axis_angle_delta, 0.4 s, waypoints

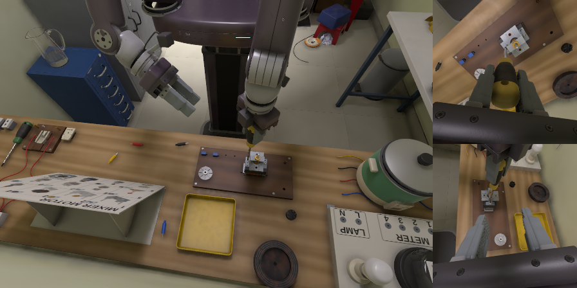R 399 -38 324, 25 75 -62, 92 1 38, 50. L 416 124 244, 1 0 -100, 73 68 0, 33. Base. Camera 738 89 738, -49 -10 -87, -14 99 -4

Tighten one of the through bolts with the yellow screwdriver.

right position: 0.0 0.0 0.0
left position: 0.2 -0.1 0.0; rotation: -0.01 0.00 1.00 53.1; gripper: 0.0
